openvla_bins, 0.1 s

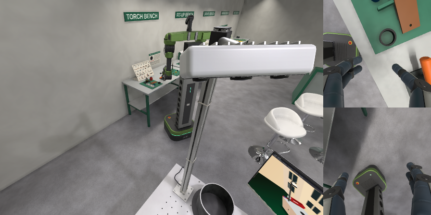R 587 -583 2458, -1 80 60, 99 10 -11, 126, tips 0 -75 146, 12 74 147, -12 74 147. L 33 -496 2367, -10 82 56, -37 -56 74, 67, tips 0 43 145, 12 -41 146, -12 -41 146. Base. Camera 1866, 1 -81 -59

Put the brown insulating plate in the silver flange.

128 128 127 128 128 128 255 128 128 128 128 128 128 128 128 128 128 128 127 128 128 128 137 128 128 128 128 128 128 128 128 128 134 124 133
